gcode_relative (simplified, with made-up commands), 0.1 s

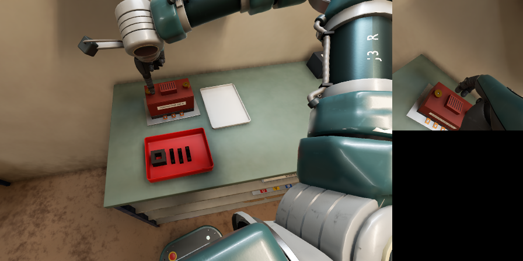R 552 -79 237, 0 0 -100, 98 -18 0, 79, tips 15 -1 124, 24 94 125, 7 94 126, -9 40 65, -22 39 60. Base. Head -24 57. Camera 117 -33 605, 49 -22 -84, -41 -91 0

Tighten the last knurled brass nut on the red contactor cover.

G91 G1 X-2.1 Y5.7 Z-0.5 A0.0 B0.0 C0.0 S79.5
